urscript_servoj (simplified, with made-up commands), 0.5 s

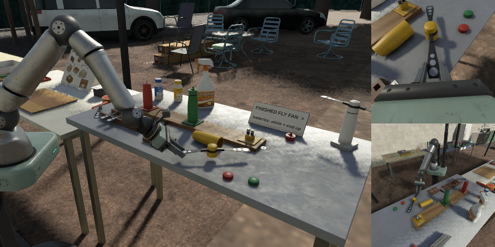R joints -20 38 -29 114 136 25 50, 673 -10 41, 74 6 -67, 8 -100 -1, 29. Torso joints 501. Base. Camera 684 -920 566, 1 91 -41, 100 -1 0
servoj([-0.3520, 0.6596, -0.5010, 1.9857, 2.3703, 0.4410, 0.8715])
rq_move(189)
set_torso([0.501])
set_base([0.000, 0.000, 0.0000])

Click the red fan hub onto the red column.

servoj([-0.3257, 0.5954, -0.4703, 1.9838, 2.2900, 0.3869, 0.9198])
rq_move(212)
set_base([0.000, 0.000, 0.0001])
